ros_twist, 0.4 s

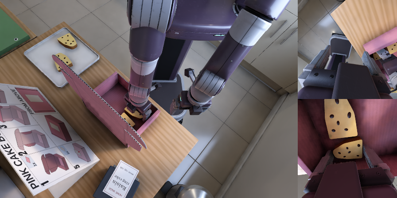R 367 -238 27, -1 0 -100, -71 -71 1, 90. L 410 -61 137, 0 0 -100, 0 -100 0, 94. Base. Camera 644 -283 782, -40 12 -91, 5 99 11

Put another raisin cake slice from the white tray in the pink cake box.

right_twist: {linear: {x: -0.022, y: -0.030, z: 0.174}, angular: {x: 0.00, y: -0.01, z: -0.17}}
right_gripper: {position: 0.090}
left_twist: {linear: {x: 0.000, y: 0.001, z: 0.000}, angular: {x: 0.00, y: 0.00, z: 0.00}}
left_gripper: {position: 0.094}
cmd_vel: {linear: {x: 0.000, y: 0.000}, angular: {z: 0.000}}
